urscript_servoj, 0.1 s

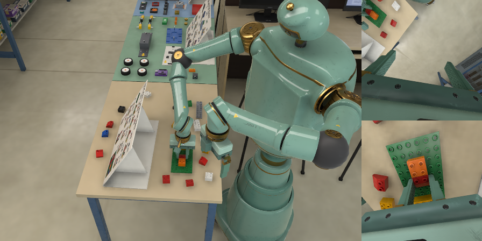R joints 70 33 -109 94 -135 73 -10, 400 -168 28, 0 -1 -100, 87 -49 1, 31. L joints 117 34 -106 101 139 -101 95, 451 149 375, 0 0 -100, 0 100 0, 110. Torso joints 424. Base. Camera 851 700 1213, -32 -64 -70, -89 45 0
servoj([1.2217, 0.5820, -1.9005, 1.6420, -2.3631, 1.2664, -0.1717]) # right
rq_move(184) # right
servoj([2.0366, 0.5966, -1.8483, 1.7714, 2.4299, -1.7681, 1.6608]) # left
rq_move(0) # left
set_torso([0.424])
set_base([0.000, 0.000, 0.0000])

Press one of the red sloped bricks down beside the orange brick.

servoj([1.2185, 0.5798, -1.9000, 1.6367, -2.3622, 1.2634, -0.1731]) # right
rq_move(210) # right
set_base([0.000, 0.000, 0.0002])
